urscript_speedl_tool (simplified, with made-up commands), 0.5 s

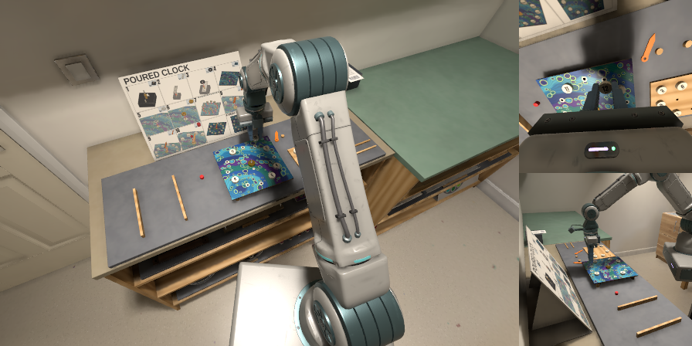R -15 601 610, 1 100 -1, 96 -1 26, 22. Base. Camera 696, 0 80 59, 100 0 0

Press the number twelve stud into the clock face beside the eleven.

speedl(in_tool([0.008, -0.080, -0.003, 0.01, 0.00, 0.05]), a=5)
rq_move(217)
set_base([0.000, 0.000, 0.000])
